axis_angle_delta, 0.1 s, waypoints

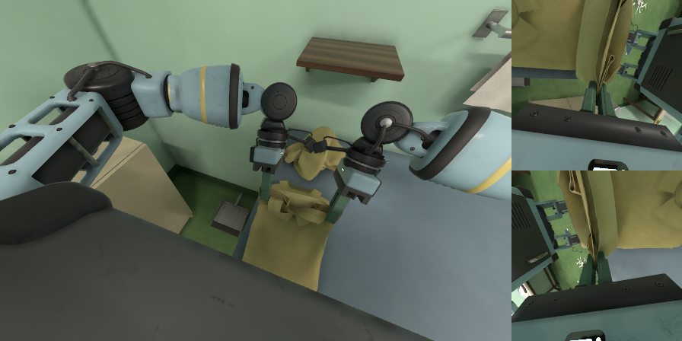R 385 -78 159, -52 10 -85, 85 1 -52, 6. L 387 77 159, -53 -10 -84, -85 0 53, 6. Base. Head 20 52. Camera 177 26 522, 58 21 -78, 35 -94 0

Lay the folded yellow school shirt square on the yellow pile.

right position: 3.0 0.0 -2.8; rotation: 0.06 -1.00 0.04 0.8; gripper: 0.4
left position: 2.9 0.0 -2.8; rotation: 0.06 -1.00 0.06 0.6; gripper: 0.7
base: 0.0 0.0 0.0
head: -0.1 -0.1
